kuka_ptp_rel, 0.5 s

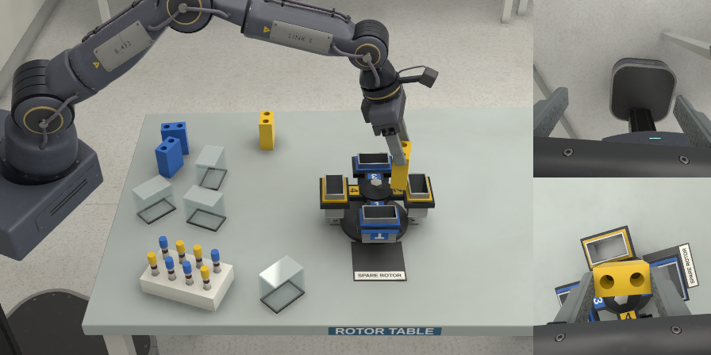R joints 51 43 -31 45 13 58 5, 316 -812 201, 7 -30 -95, -97 -23 0, 55. L joints -20 15 -4 90 -18 82 19, 434 186 362, 0 0 -100, 0 -100 0, 110. Torso joints 564. Base. Camera -719 -1106 1015, 67 38 -64, 45 -89 -5

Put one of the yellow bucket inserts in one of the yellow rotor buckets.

R: PTP_REL {A1 5.65, A2 8.64, A3 4.21, A4 -18.00, A5 1.99, A6 7.88, A7 -8.13}
R: GRIP(44.4)
L: PTP_REL {A1 0.06, A2 -0.06, A3 -0.03, A4 0.06, A5 0.02, A6 -0.04, A7 -0.09}
